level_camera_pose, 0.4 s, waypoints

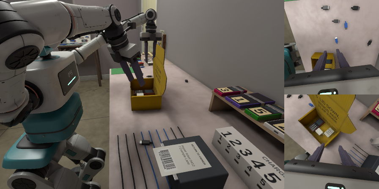R -28 229 578, 29 91 28, 68 1 -73, 61. L 50 233 950, -2 100 -8, 96 4 27, 40. Camera 405, -1 46 89, 100 1 0
R493557395529591528568501427061 L513558488498600492596504527040

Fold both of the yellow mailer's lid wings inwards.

R496553387518592535587502450062 L516557486497600491600503509040
